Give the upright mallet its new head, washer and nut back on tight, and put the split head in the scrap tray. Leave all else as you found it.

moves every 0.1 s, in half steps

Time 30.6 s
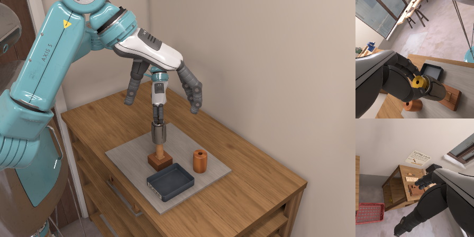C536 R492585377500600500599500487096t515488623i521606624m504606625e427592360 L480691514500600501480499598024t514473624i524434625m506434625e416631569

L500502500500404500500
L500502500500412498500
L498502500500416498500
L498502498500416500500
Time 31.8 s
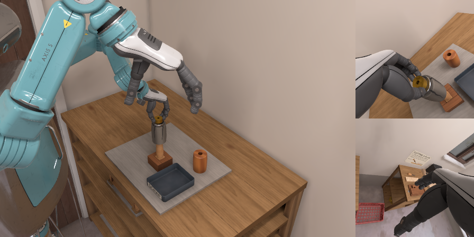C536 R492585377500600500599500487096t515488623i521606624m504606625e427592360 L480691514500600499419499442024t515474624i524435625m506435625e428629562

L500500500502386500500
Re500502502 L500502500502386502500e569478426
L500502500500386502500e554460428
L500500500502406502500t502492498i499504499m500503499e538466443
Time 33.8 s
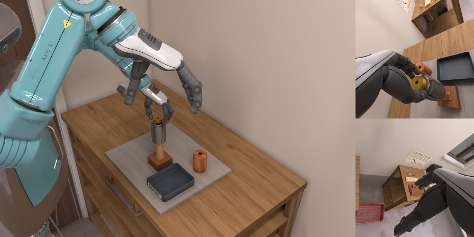C536 R492585377500600500599500487096t515488623i521606624m504606625e427592360 L480691514499600500408499540039t515480624i524426626m506426625e406632573

L502500502500582500500
L502500502500582500500
L502498502500584500500
L500500500500590500500
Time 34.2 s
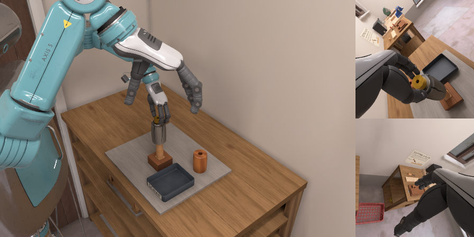C536 R492585377500600500599500487096t515488623i521606624m504606625e427592360 L480691514499600501440499580039t515480624i524426626m506426625e409631572

Re500498500 L500500498498600500500e565496470
L500500498498608500500
L500500498498612500500
L500498498500614500500
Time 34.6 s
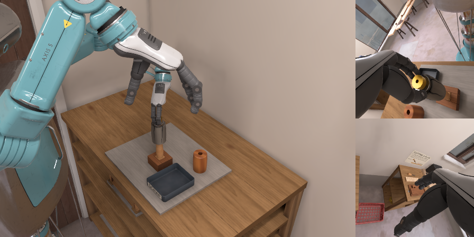C536 R492585377500600500599500487096t515488623i521606624m504606625e427592360 L480691514500600500519500598039t515480624i524426626m506426625e425631564

L500500498502614500500e586490431
L500500500502614500500t500494500i500506500m500505500
L500500500502614500500
L500500500502590500500i500506500m500505500
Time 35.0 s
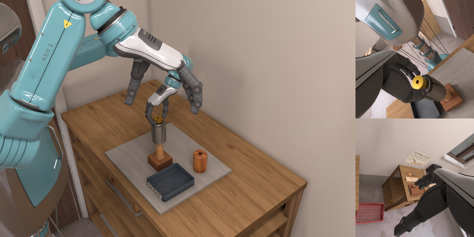C536 R492585377500600500599500487096t515488623i521606624m504606625e427592360 L480691514500600499579500561034t515478624i524429626m506428625e441630550

L500500502502546500500t500495500i500506500m500505500
Li500501500m500505500
Lt500501500m500505500
Lt501497499i499504499m500501499
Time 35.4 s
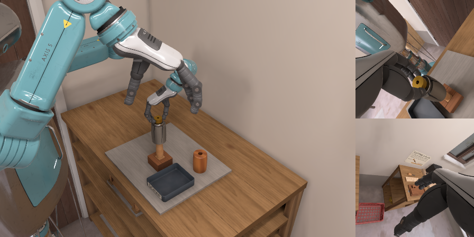C536 R492585377500600500599500487096t515488623i521606624m504606625e427592360 L480691514500600500594500534027t515475625i524433626m506433626e443630547

Lt501491498i499507499m500503499
Lt501489498
L500500500500474500500m500503499e494494510
L500500500500430500500t501489497i499506498m500504498
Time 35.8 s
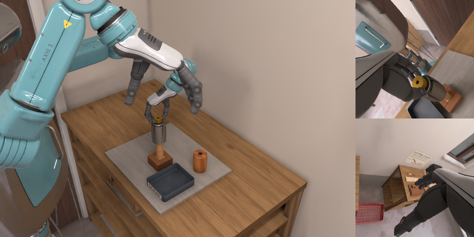C536 R492585377500600500599500487096t515488623i521606624m504606625e427592360 L480691514499600500592500540025t514474624i524434626m506434626e442630548

L500500502500400498500t502488497i499507498m500505498
L500500502500388498500t502487497e432504570
L500500500500386500500t503486497i499508498m500506498
L500500500500386500500t503484496i498509498m500507498
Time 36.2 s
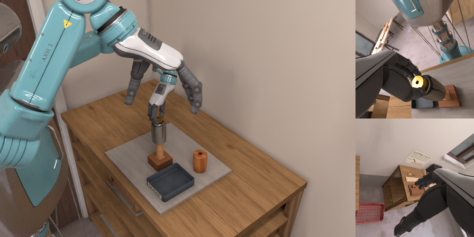C536 R492585377500600500599500487096t515488623i521606624m504606625e427592360 L480691514500600501538499593024t514473624i524434626m506434625e429630561

L500500500500388500500e412504559
L500500500498390498500
L500500500500396498500
L500500500500406498500
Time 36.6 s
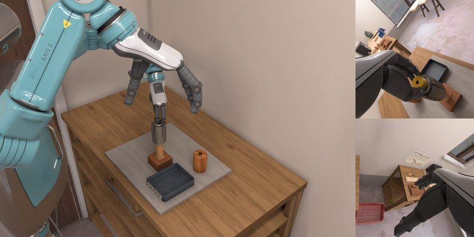C536 R492585377500600500599500487096t515488623i521606624m504606625e427592360 L480691514499600501460499592024t514473624i524434626m506434625e412632571

L500502500500412498500
L500502500498416500500
L500500500498416500500
L500500500500414500500
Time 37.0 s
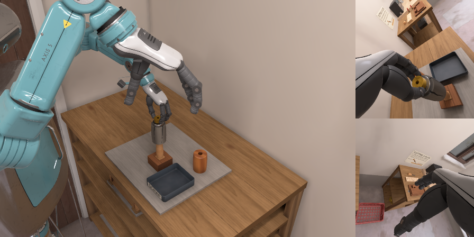C536 R492585377500600500599500487096t515488623i521606624m504606625e427592360 L480691514499600500418499558024t514473624i524434626m506434625e405634573

L500500500500410500500
L502500500500408498500
L502500500500400498500
L502500500500392500500e589480459
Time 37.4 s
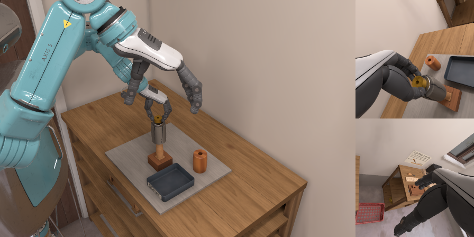C536 R492585377500600500599500487096t515488623i521606624m504606625e427592360 L480691514500600500401500487024t514473624i524434626m506434625e413632570

L502500500500388500500
L502500500500386500500e602474431
L502500500500386500500
L502500500502386500500e581484427
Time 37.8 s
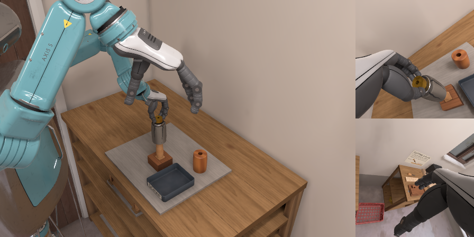C536 R492585377500600500599500487096t515488623i521606624m504606625e427592360 L480691514500600499434500425024t514473624i524434626m506434625e433628558

Re500500502 L500502500502386502500e569470424
L500500500500386502500t503485496e555460426
L500500500500410500500t502493499i499504499m500503499e534466447
L500500500500450500500t500501500i500499500m500499500
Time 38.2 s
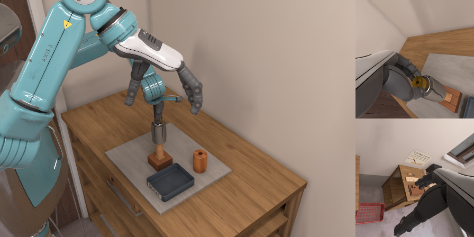C536 R492585377500600500599500487096t515488623i521606624m504606625e426592360 L480691514500600500515500401024t515473624i524434626m506434625e444622544

hold
L500500500500504500500t500501500i500498500m500498500
L500500500500536500500t500502500i500498500m500498500
L502500500500578500500t500503500i500496500m500496500
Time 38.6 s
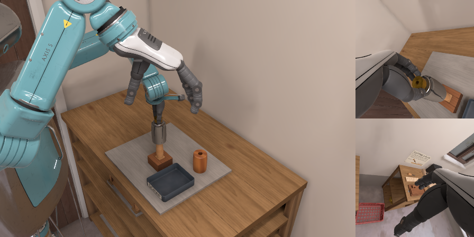C536 R492585377500600500599500487096t515488623i521606624m504606625e426592360 L480691514500600500512500401029t514476625i524432626m506432625e444621544

L500500502500604500500t501506500i500493500m500494500e458492551
L498500502500612500500i500495500
L498500500498612500500t501503500m500497500
L500500498498614502500t501500500i500500499
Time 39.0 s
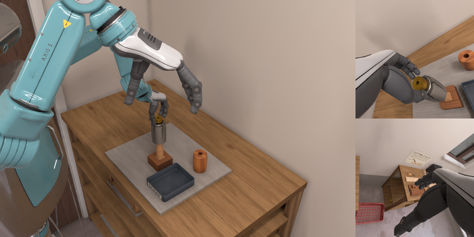C536 R492585377500600500599500487096t515488623i521606624m504606625e427592360 L480691514500600500438500422040t515481625i524426626m506426626e433621557

L500500498500614500500t500499500
L500500500500612500500
L500500502500608500500
L500500502498600500500
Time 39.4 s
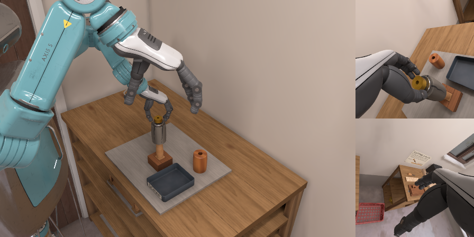C536 R492585377500600500599500487096t515488623i521606624m504606625e427592360 L480691514499600501400499492039t515480625i524427625m506426626e413629570

L500500502498594500500
L502500502498590500500
L502500502500586500500
L502500502500584500500
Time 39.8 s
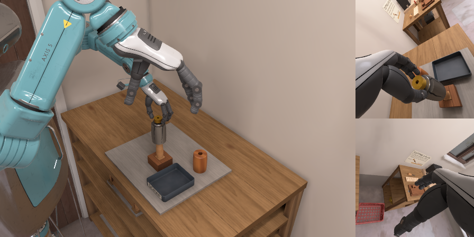C536 R492585377500600500599500487096t515488623i521606624m504606625e427592360 L480691514499600501416499555039t515480625i524427625m506426626e405633573

L502500500500584500500
L502500500500584500500
Re500498500 L500500500500594500500e553500480
L500500498498606500500
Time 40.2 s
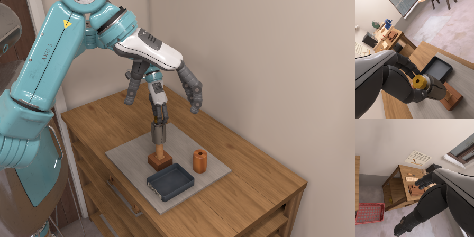C536 R492585377500600500599500487096t515488623i521606624m504606625e426592360 L480691515500600501465499594039t515480625i524427625m506426626e413631571

L500500498498612502500
L500498498500614500500
L500500498500614500500
L500500498500614500500t500498500i500501500m500502500e584496431
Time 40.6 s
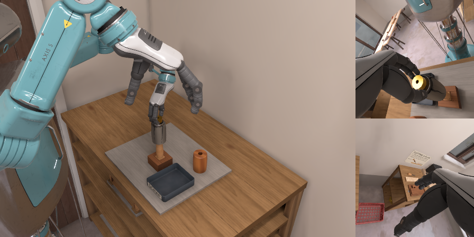C536 R492585377500600500599500487096t515488623i521606624m504606625e426592360 L480691514500600500545500590039t515480625i524427625m506426626e430632560

L500500500500614500500t500495500i500504500m500505500
L500500500502612500500t500495500m500505500e558488434
L500500502502576500500t500495500i500504500m500505500
L500498502504532500500t500495500i500504500m500506500
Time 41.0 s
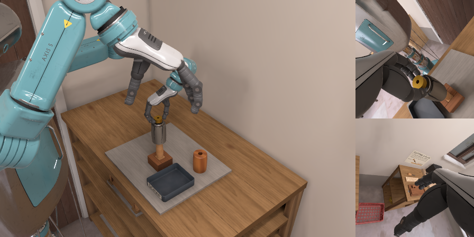C536 R492585377500600500599500487096t515488623i521606624m504606625e426592360 L480691514499600499593501537030t515475625i524430625m506431626e443630548

Li500504500
Lt500501500i500504501m500500499
L500502502500500500500t500494499i499501500m500503499
L500502500500498500500t501488497i499503499m500505498
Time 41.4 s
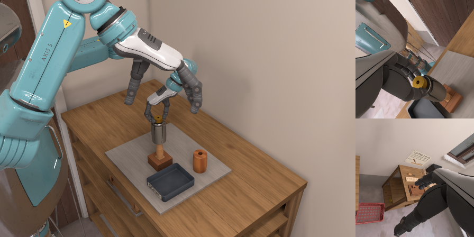C536 R492585377500600500599500487096t515488623i521606624m504606625e426592360 L480691514499600500594500534028t515476625i524433626m506433625e443630547

L500500500500464498500t502482495i499505498m500508498
L500500502500420498500i499506498m500508497
L500500502500392500500t502484496i499508498m499509497
L500500502500386500500e430502568
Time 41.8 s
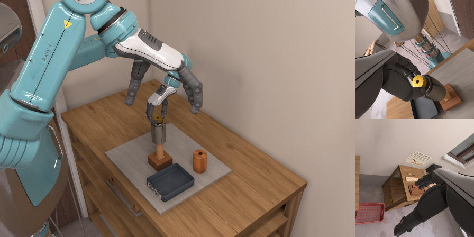C536 R492585377500600500599500487096t515488623i521606624m504606625e426592360 L480691514500600501568500574025t515473624i524433625m507433625e436632555

L500500500500386500500
L500500500500386500500
L500500500500386498500
L498500502500390498500
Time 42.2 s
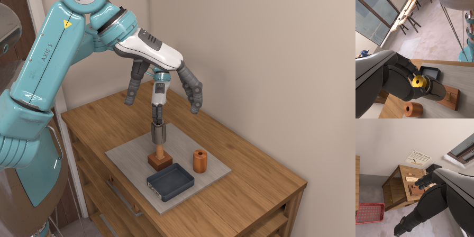C536 R492585377500600500599500487096t515488623i521606624m504606625e426592360 L480691514499600501492499600025t515473624i524433625m506434625e419632568

L498500500498398498500
L500500500498408498500
L500500498500414500500
L500500498500416500500
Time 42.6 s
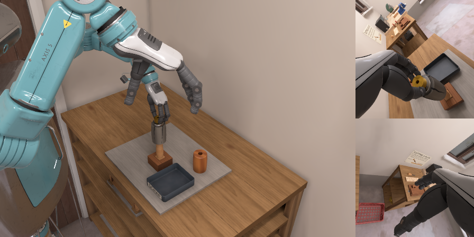C536 R492585377500600500599500487096t515488623i521606624m504606625e426592360 L480691514499600501430499572025t515473624i524433625m506434625e407634573

L500500500500416500500
L500500500500414500500e508494500
L500500500500410498500
L502500498500406498500e551486484
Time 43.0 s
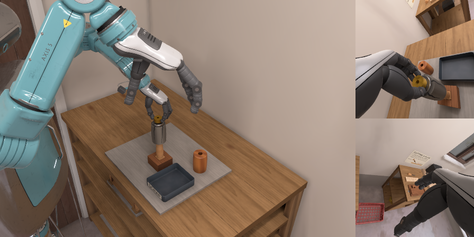C536 R492585377500600500599500487096t515488623i521606624m504606625e426592359 L480691514499600501401499517025t515473624i524433625m506434625e408633573

L502500500500398498500
L502500500500390498500e594478455
L502500500500386500500
L502500500500384500500e600480429
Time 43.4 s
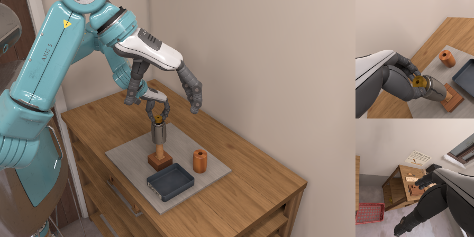C536 R492585377500600500599500487096t515488623i521606624m504606625e426592360 L480691514500600500418500443024t515473624i524433625m506434625e425630564

L502500500502384500500
L502500500502386500500e576486429
Re500498500 L500500498500388502500e562468428
L500500498500390502500e548450430
